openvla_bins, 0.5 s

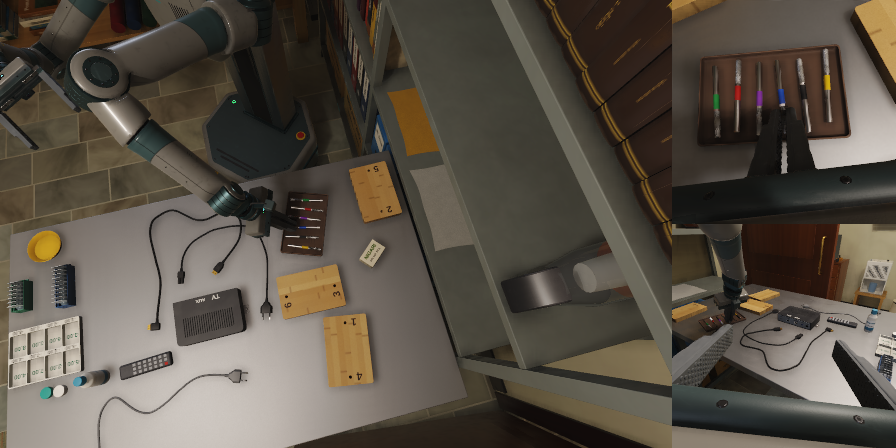R -706 -245 896, 70 72 2, -71 70 -7, 128. L -134 6 1077, 50 26 82, -2 96 -29, 7. Base. Camera 1053, 0 -29 -96

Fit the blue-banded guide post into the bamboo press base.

128 128 128 128 128 128 255 128 116 91 128 128 128 0 128 128 128
